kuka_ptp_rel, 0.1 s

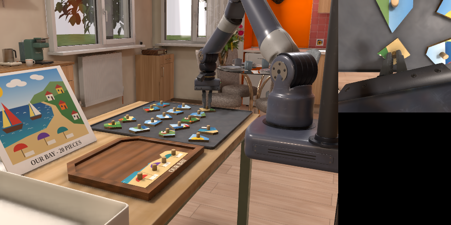R joints 36 49 84 0 48 37, 447 -280 29, -1 0 -100, 95 30 -1, 11. Torso joints 505. Base. Camera -79 1138 376, 44 -87 -24, -89 -45 0

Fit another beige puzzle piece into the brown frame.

PTP_REL {A1 0.08, A2 -0.84, A3 -0.08, A4 0.00, A5 0.92, A6 -0.08}
GRIP(0.0)
